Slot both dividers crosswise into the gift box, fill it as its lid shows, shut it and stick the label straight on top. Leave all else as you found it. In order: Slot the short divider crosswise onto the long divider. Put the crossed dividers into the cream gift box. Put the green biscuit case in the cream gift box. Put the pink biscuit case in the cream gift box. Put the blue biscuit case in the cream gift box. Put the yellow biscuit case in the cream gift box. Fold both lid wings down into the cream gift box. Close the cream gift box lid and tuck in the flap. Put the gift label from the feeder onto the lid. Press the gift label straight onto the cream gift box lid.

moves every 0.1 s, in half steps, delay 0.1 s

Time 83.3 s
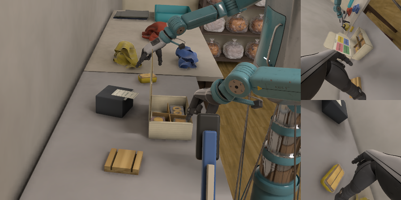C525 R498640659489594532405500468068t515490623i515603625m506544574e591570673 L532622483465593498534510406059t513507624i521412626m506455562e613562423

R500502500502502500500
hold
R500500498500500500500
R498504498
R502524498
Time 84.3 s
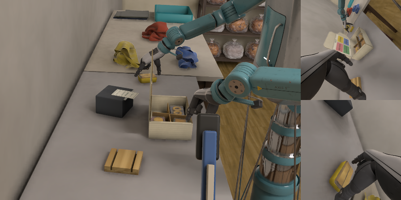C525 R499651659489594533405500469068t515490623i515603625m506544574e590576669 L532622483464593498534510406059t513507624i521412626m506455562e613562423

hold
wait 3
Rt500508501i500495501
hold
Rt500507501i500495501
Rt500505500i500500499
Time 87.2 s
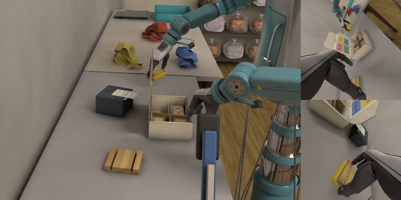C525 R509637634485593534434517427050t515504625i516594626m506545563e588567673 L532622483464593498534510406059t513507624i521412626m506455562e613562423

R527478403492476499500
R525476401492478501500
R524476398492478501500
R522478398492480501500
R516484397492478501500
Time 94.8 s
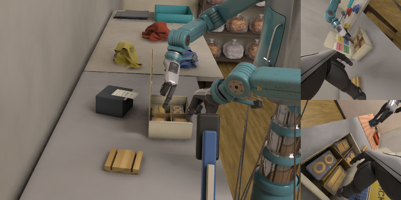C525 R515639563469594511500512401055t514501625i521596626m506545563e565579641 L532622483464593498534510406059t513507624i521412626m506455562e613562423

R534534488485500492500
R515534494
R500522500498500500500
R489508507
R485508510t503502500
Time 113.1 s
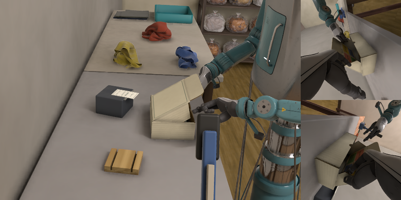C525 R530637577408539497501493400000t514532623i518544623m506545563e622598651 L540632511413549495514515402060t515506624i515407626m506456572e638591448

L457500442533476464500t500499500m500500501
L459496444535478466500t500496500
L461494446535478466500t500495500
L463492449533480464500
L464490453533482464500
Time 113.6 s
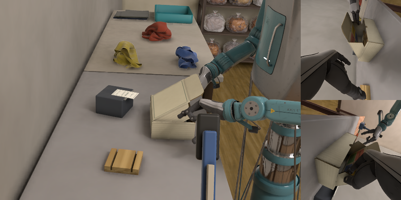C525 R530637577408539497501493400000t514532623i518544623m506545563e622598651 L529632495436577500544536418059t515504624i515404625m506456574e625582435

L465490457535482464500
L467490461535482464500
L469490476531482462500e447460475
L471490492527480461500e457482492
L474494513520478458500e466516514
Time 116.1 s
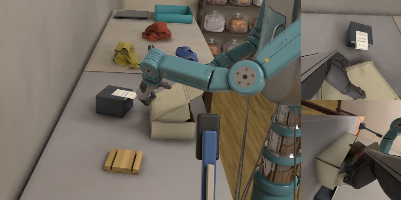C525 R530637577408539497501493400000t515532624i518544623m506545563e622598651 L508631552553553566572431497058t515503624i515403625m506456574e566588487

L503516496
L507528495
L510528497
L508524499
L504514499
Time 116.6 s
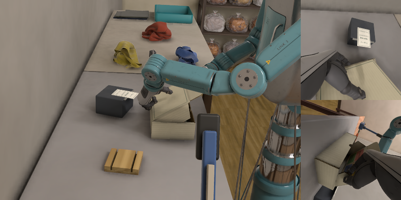C525 R530636577408539497501493400000t515532624i518543623m506545563e622598651 L509637551553553566573431497058t515503624i515403625m506456574e568590487

hold
L500500500
hold
Rt504515496i503487493
Rt501505499i501495498
R500502502t500499500i500501500
R499502504t500499500
Rt501498500i500501501
R499500504t501498499i500503501
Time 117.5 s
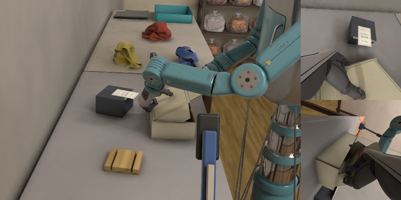C525 R530637577408539497501493400000t514529624i518544623m506545563e622598651 L510637551553553566573431497059t515503624i515403625m506456574e568590487

R506498503t501495499i499509501m500499502
R524488503t500495500i496521502m500499505
R541482508t500498501i497516501m500500506
R545480526t500502501i498510501m500498505
R536484547t500504500m500498505
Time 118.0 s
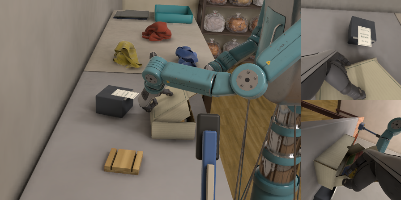C525 R535635578408539497501493400013t515524624i515561625m506544567e627596653 L509637551553553566573431497059t515503624i515403625m506456574e568590487

R527486558499502494500t500505500m500499504
R519484551496504485500t500505500m500501503
R518476513492508471500m500500502
R520468470488512456500t500502500m500500502
R519466450487514450500m500500502 Lt500499501
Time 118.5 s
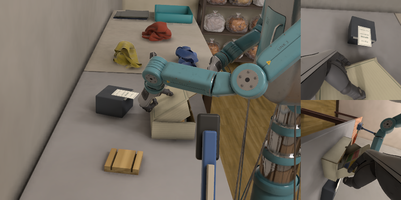C525 R542630589413549498497491400007t515531624i515563625m506543573e631587664 L510637551553553566573431497059t515503624i515403625m506456574e568590487

R519468450487514448500
R516470456489514448500
R514470459489514448500
R509472463489514448500
R507474467491516448500
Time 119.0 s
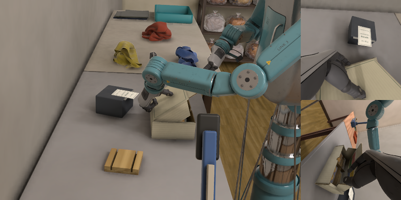C525 R548623577445583500478485404006t515531624i515563625m506543574e616591661 L509637551553553566573431497058t515503625i515403625m506456574e568590487

R502474470493516449500 Lt500500499
R500474470493516449500
R496476469497516449500
R492478467501516448500e427516426
R489478464505516448500e426508419
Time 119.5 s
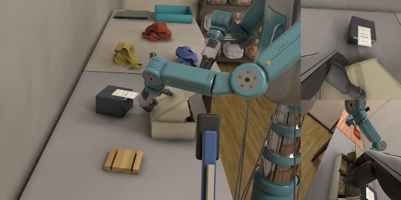C525 R550617568488599499459494409006t515531624i515563625m506543574e599597647 L510637551553553566573431497058t515503624i515403625m506456574e568590487

R489478464505516448500
R489478464505514448500
R490480466504514452500e439484443
R493486479502508470500e462486471
R497494494502504488500
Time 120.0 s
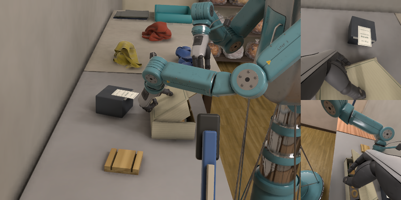C525 R549611558535594501450520416006t515531624i515563625m506543574e581597628 L510637551553553566573431497059t516503624i515403625m506456574e568590487

hold
hold
R497516506500498502500 Lt499499501
R496530512 L500500500500500498500
R498534512500498502500 L497498504499500492500
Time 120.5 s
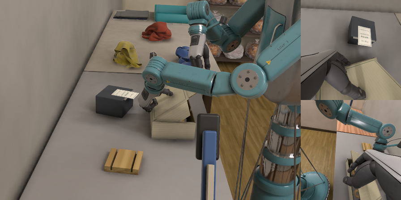C525 R549611558540592501450523417006t515531624i515563625m506543574e579596628 L509637551553553566573431497059t516503624i515403625m506456574e568590487

R503530504499498506500 L495496505500498486500
R506528501499500508500
R506530501499502508500 L498500500501500496500t500500499
R504530501501504508500 Lt500501499
R502530500502506512500
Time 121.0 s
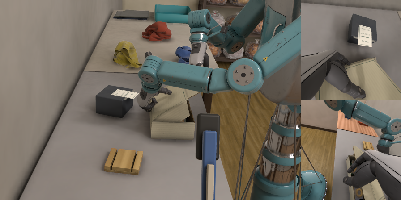C525 R550619559535594501449520416005t515531624i516561625m506543574e584598631 L509636551556549566568426497058t515502625i515402625m506456574e565587490

R500528500504508515500i499503500 Lt500501500
R500530502504510517500i499505501m499501500 Li499504501
R496530501503514521500i499506501 Li499505501
R494530501503514525500i498507501 Li499507501
R490532503500510528500i498508501 Li498509502
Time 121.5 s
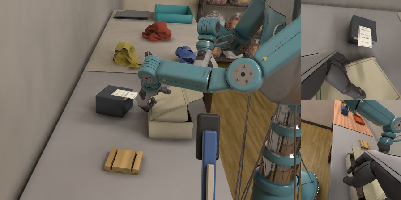C525 R551626559521598501442513420004t515531624i516558624m506544574e592601634 L508636551556550566568427497061t515503624i516398624m506456574e565587490

R485534504500502528500i497509502 Li498511502
R477534503500498528500i497511502 Li497513503
R469534504501496524500i497512502m501500500 Li496516503
R457526502502492514500i497512502 Li496519504
R449516501501488506500i496513502 Li496523504
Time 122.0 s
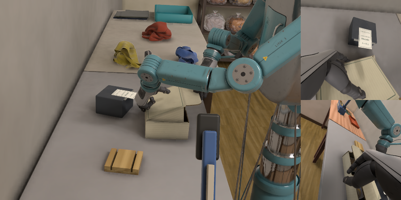C525 R548634558495600499442496419004t515532624i516558625m506544574e600602638 L507636551555551567570428497064t515503624i518392622m506456574e565587489

R462508501i496512501 Li496525504
R484504500i498507500 Li497521502
Ri499499500m500500501
Ri501493499 Lt499497500
Ri501492499 L504500503i501510501
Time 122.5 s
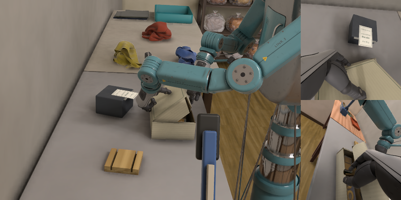C525 R542636558493600499446496416010t515531624i514570627m506543574e597601638 L508637551556550566568427497057t516504624i513409626m506456574e565587490

Ri501494499 Lt499498500i501508501
Li501506501
R496502501 L504500501500500502500i501505501
R496512499502500498500t501505499i501495499m500501500 L506502499501500510500i501504501
R498520498t501510497i501490497m500500497 L508504497500500516500i502503501
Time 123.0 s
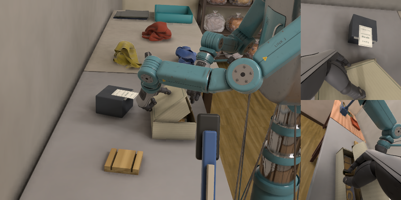C525 R542636558493600499446496416007t515531624i515563625m506543574e597601638 L508637551556550566568427498055t516503624i514409626m506456574e565587489

R498514498500500500500t501513496i502487496 L506504497500500512500t498499500i501501500
Rt499497501i499503501m500500499 Li501500500
Rm500500503 Lt497500501i500499500
Li500498500
R496504501m500501504 L502504500499500504500t497500500i500498499
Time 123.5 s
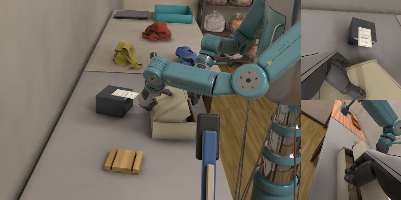C525 R542638558493600499446496416000t515536623i516558625m506542571e597601638 L509637551552554566574432498055t516503624i515408627m506456574e568590487

R498516500i500501500 L506506501498500514500t497502499i500496499
R500526500m500502503 L510508501499500520500t499497500i500501500
R502528500m500502503 L512508502499500522500t499501499i500497499
R504524501m499503502 L512508502499500522500
R504518499 L510510501499500524500t498501499
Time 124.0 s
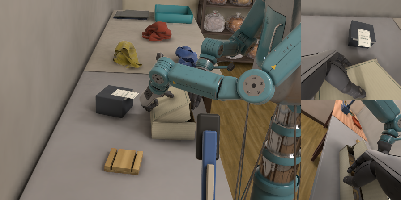C525 R543643558493600500446496416004t515532624i516561625m506543575e599602638 L510638551545560566581441498056t516502625i515406626m506456574e573593484

R504510499 L510510499499500522500t497501500
R502502498 L510508501500500518500
R500498500 L508508501498500514500
L506508501499500508500t495500500
Rm501501501 L506508501499500504500t494500500
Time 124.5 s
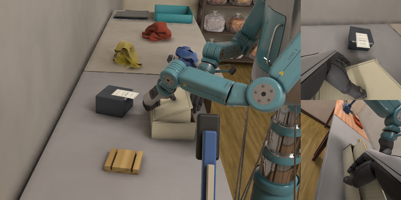C525 R545646558494600500446496416005t515532624i516561625m505544575e601602638 L511639551534567566590456498059t518504625i515404625m506456574e579597481

hold
Rm501500500 Lt493500499
hold
R498496500 L506510501499500506500t492500499
R508494499 L510512501498500516500
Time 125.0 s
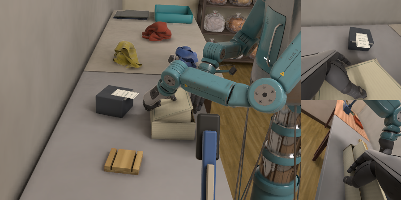C525 R545646558494600500447497416005t515532624i516561625m506544575e601602638 L511639551534567566590456498059t517504624i515404625m506456574e580597481

R520488499 L512514500497500524500t492499500
R528480502 L510512499498500528500
R528474502 L506508499500500532500t494499500
R520466501m500499499 L504508499497500534500
R512462500 L504510497497500534500
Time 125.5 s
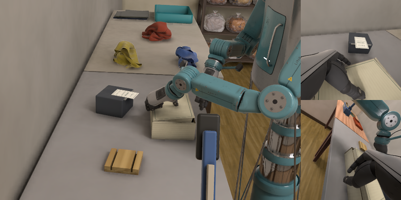C525 R552640558493600499446496416005t515532624i516561625m506544575e604602640 L512641551516574565598479499059t513504624i515404625m506456574e589601478

R510462499 L502510498498502532500
R506470501 L502508498499502526500t496498499
R502486500 Lt497497500
R500496500 L502492498499500506500
L498460500e497496490
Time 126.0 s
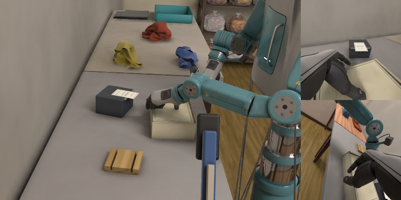C525 R553634558493600500446496416005t515532624i516561625m507543574e604602640 L512642551505576564600495498061t514505624i515404625m506456574e594603477

L496448499t498497500e491494489
L498468500t503500500
Lt504501500
hold
hold
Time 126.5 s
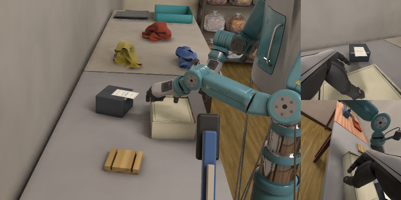C525 R553634558494600500446496416005t515532624i516561625m507543574e604602640 L512635551503577564600497499057t514502624i515404625m506456574e593602475

R465494489480506501500t500497500i499503500 L502492488493518507500t501494500i500507500
R430486480459510505500 L503486476486536516500t501488500i500513500
R412482478451512507500 L502484468481544520500t501487500i500514500
R414484480451514507500i500501500 L504484468481544518500t500488500i500513500
R417484487449516505500 L504484470483544518500t500488500i500513500
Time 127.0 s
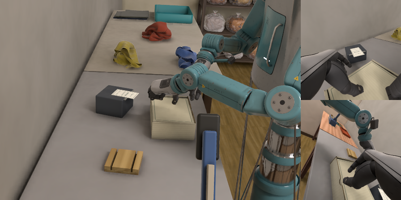C525 R539631553489596473441472424009t515530624i515564625m507543574e602601641 L513632545509584554596506474040t515491624i515417625m506456574e588598467

R416484493449516501500 L504484470483544518500t500489500i500512500
R415486501450516499500 L504484470481544518500t500491500i500512500
R418486507450518497500 L506484473481544518500t500491500i500509500
R421484518456526500500 L508486473483544518500t500491500i500504500
R424482524462532501500e453470522 L508486473483542518500t500500499
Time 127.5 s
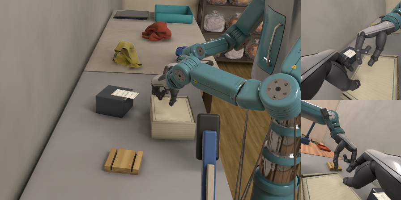C525 R517626551482575436431444454009t515530624i515564625m507543574e593598643 L514628537512593535577514437017t515477624i515433625m506456574e579587456

R434486540467538502500e469476518 L506486471483542518500t501490498i502512497m500500498
R440492555473544502500e503500504 L506484471481544518500t500497500i500502500m500500501
R457496551480546501500e537526481 L508484473481544520500t501492498i501507498m500500499
R470504546486550500500e546534470 L510486473481544520500t499503501i498495502m500500501
R479506534492552499500e534526470 L508486471483544518500t500498500i500502500
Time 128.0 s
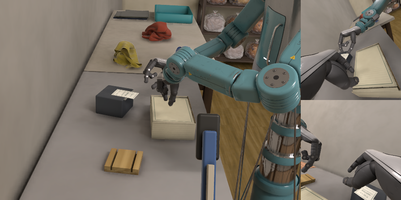C525 R500623564452557433423436501009t515530624i515564625m507543574e593597643 L516624528504599514540511409006t516469623i516440624m506456573e574578450

R487506520498552498500e521522466 L506486471483544518500t500489497i501510497m500500498
R493506509503552496500 L506486469481544518500t500500501i500499500m500500501
R499510506504552497500 L508486471481542518500i499495501
R506512503506554499500 L507490481488528513500
R510514499506552499500
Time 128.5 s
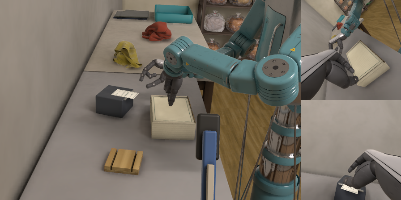C525 R497626568430559459429438532009t515530624i515564625m507543574e597602634 L517621520492600500505501400006t515468624i516438625m506456574e572574448

R508510499504534499500
hold
Li500499500
R500500500
R500504498
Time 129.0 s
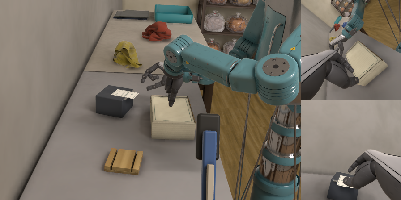C525 R498627569424560475436437545009t515530624i515564625m507543574e600606622 L517621520491600500503500400009t515470625i515436625m506456575e572573448

R496528501
R489554507
R481558509
R472546510
R468526510
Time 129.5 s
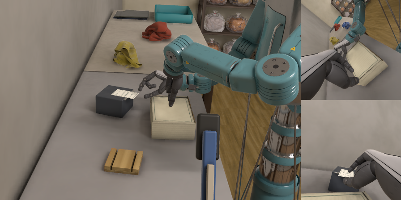C525 R495637570424560475436437544009t515530624i515564625m507543574e598605620 L517621520491600500504500400009t515470625i515436625m506456575e572573448

R468510510
R468502510
R471500508
R481500506
hold
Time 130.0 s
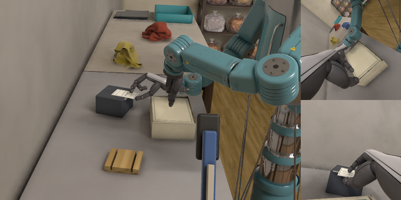C525 R487640573424560475436437544009t515530624i515564625m507543574e592604618 L517621520491600500504500400009t515470625i515436625m506456575e572573448

hold
R500500500
Rt501503500i500498500
Rt500505500i500496500
Ri500496500
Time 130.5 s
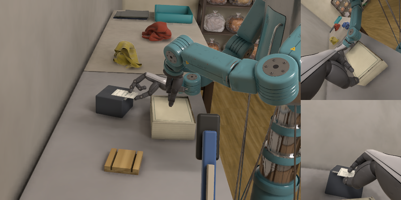C525 R487640573424560475436437544007t515531624i515563625m507543574e591603618 L517621520491600500504500400009t515470625i515436625m506456575e572573448

Rt500505500i500495500
Rt500505500i500495500
Ri500495500
Rt500505500i501495500
Rt500505500i500497500
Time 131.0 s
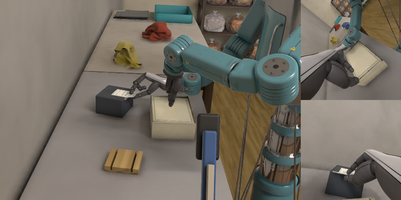C525 R487639573424560475436437544000t515538625i516556626m507543574e591603618 L517621520491600500504500400009t515470625i515436625m506456575e572573448

Rt500505500i500500499
Rt501503499i501495499
Rt501505497i502491497m500500498
Rt501505497i502489497m500500497
Rt501504498i501492497m500500497
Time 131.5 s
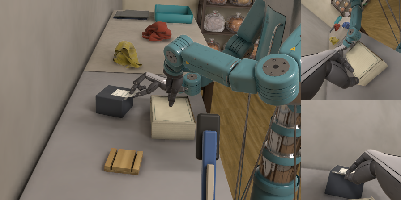C525 R486639573424560475436437544000t515541624i517555626m507543572e591603618 L517621520491600500504500400009t515470625i515436625m506456575e572573448

Rt501505498i501492497m500500497
Rt501506498i501491497m500500497
Rt501507498i501490497m500500497
Rt501508498i501489496m500500497
R502500498i502489496m500500497
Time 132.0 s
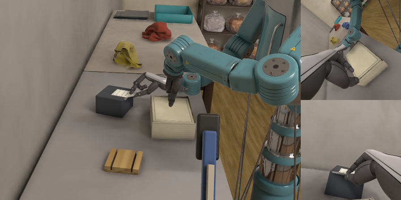C525 R486639573424560475436437544000t515541624i516554626m507543568e591603618 L517621520491600500504500400009t515470625i515436625m506456575e572573448

R499488492m500500497
R496474483m500500497
R495458477e494500497
R495450479t502506498i501492497m500501498e494498501
R500436488t502503499i500495499
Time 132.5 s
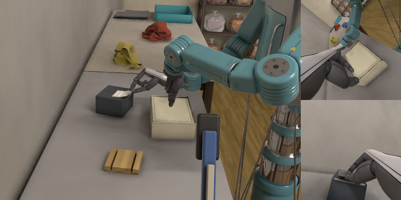C525 R486633570424560475436437544000t515542624i517552625m507544564e591603618 L518621520491600500504500400009t515470625i515436625m506456575e572573448

R509424493t502502499i500496499m500501500
R530434490499496504500m500500502
R551454483501490508500
R574484474503482510500t502505499
R591504470502476512500t502506498i501495498
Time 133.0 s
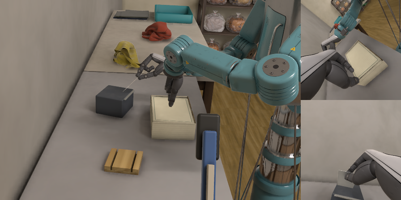C525 R493618566423558472436435541000t515540624i517552625m507544565e595604621 L517621520491600500504500400009t515470625i515436625m506456575e572573448

R600514465502474514500t502507498i501494498m500500499
R602516463500474516500t502508497i501493497e545502538
R600518463500474516500t502509497i501492497m500501498e537498537
R595518466502476514500i502491496e532496533
R563510478501484508500
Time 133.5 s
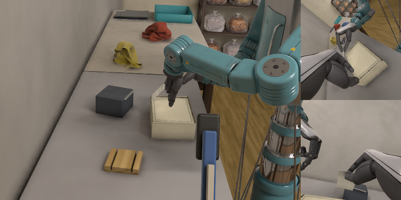C525 R520621556425548455437426525000t515541624i517552625m507545564e608606631 L517621520491600500504500400009t515470625i515436625m506456575e572573448

R523504491499492504500m500500499
Rt503507498i501493498
Rt502504499i500496499
R500500500t502502499i500497499m500499501
Rm500499503
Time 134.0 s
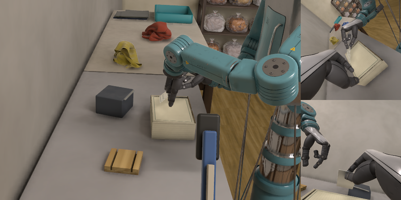C525 R525622554426546451438424522000t515541624i517552625m507545563e610605634 L517621520491600500504500400009t515470625i515436625m506456575e572573448

R500508500t502503499
R498528500
R498542500
R502542500
R506536501 L499506520
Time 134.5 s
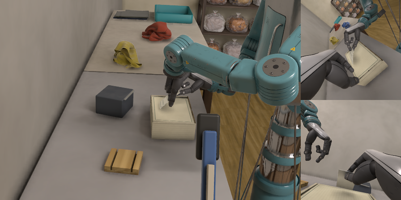C525 R525629554426546451439424522000t515541624i517553625m507544566e610606632 L517621520491600500504500400009t515470625i515436625m506456575e572573448

R510532499 L496520560
R512528500 L491530594
R512524502 L490532608500502500500
R510524501 L492534606
R508524499 L493536598
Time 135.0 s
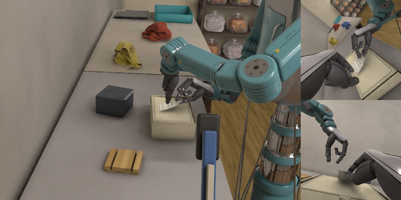C525 R528636554426546451438424522000t515541624i517553625m507544566e610606631 L516627540492600500503500400009t515470625i515436625m506456575e566578460

R506518499 L494540576
L496550542
L500552514
R500500500 L500542500
L500524500
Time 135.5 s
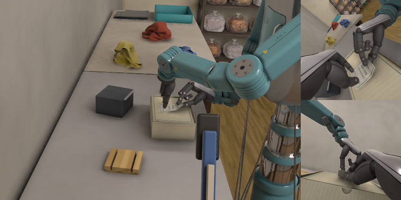C525 R529639554426546451438424522000t515541624i517553625m507544566e610606630 L515639553491600500503500400009t515470625i515436625m506456575e563583476

L500512500
hold
hold
Lt499500499
Rt501502500i500498500m500500501
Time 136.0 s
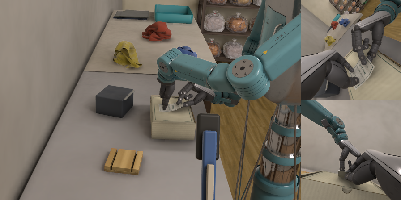C525 R529639554426546451438424522000t515541624i517553625m507544566e610606630 L515640553491600500503500400010t516471625i515436625m506456575e563583477

Rt500501500i500499500m500500501
Rt500499500i500501500m500500499
Rt500498500i500502500m500500499 Lt500495499i501503499m500500499
Rt500497500i500503500 Lt500489498i501509498m500500497
Rt500497500i499503500 Lt501484496i502514496
